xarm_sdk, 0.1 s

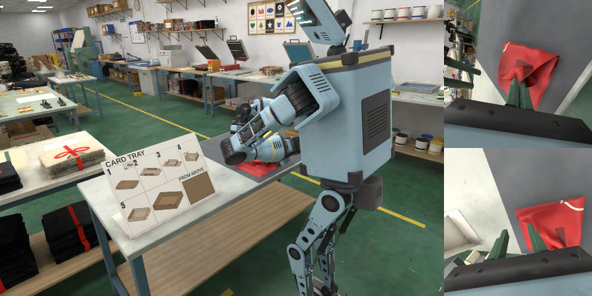R 444 139 901, -12 30 -94, -5 -95 -30, 40. L 303 76 854, 78 -2 -62, -62 -7 -78, 2. Base. Camera -513 1046 1474, 71 -58 -40, -65 -76 -5
right.set_servo_cartesian([444.4, 138.9, 900.5, -162.3, 7.6, -0.3])
right.set_gripper_position(309)
left.set_servo_cartesian([303.2, 75.9, 854.0, -128.5, -3.9, -88.1])
left.set_gripper_position(14)
base.move(0.0, 0.0, 0.0)

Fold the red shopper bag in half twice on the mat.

right.set_servo_cartesian([444.5, 138.7, 900.6, -162.3, 7.6, -0.3])
left.set_servo_cartesian([295.6, 83.9, 858.0, -128.4, 3.2, -93.6])
left.set_gripper_position(29)
base.move(0.0, 0.2, 0.0)
